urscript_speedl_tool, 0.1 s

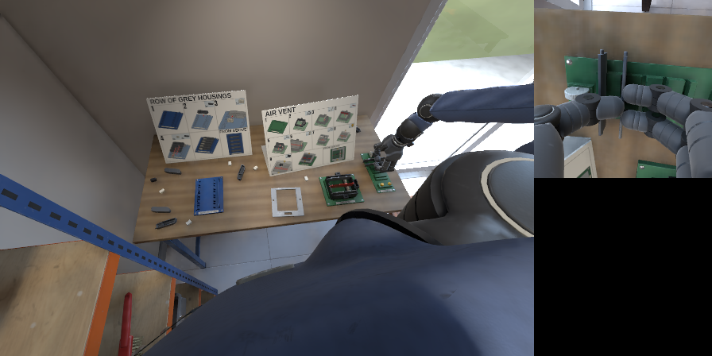R 511 838 609, -2 99 14, 12 14 -98, 0, tips 0 -11 159, 15 9 160, -15 9 160. Camera 1720, 0 85 53, 100 1 0

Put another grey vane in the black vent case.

speedl(in_tool([0.002, -0.002, -0.059, 0.00, 0.00, 0.00]), a=5)
rq_move(255)
set_thumb([0.000, 0.000, 0.000])
set_index([0.000, 0.000, 0.000])
set_middle([0.000, 0.000, 0.000])
